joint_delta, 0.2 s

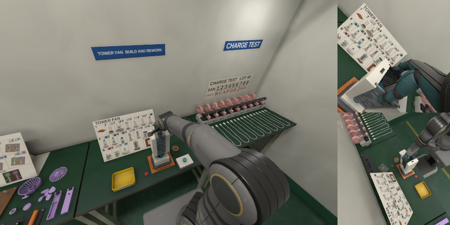R joints -24 -10 -21 124 -12 27 10, 457 20 290, 3 -1 -100, 100 1 3, 58, tips 13 1 106, 20 71 106, 6 71 106. Torso joints 569. Base. Camera 20 128 776, 75 -29 -60, -36 -93 0

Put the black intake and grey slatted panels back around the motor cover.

R504536495545504421501485t501538495i498479497m499479495 B500500500
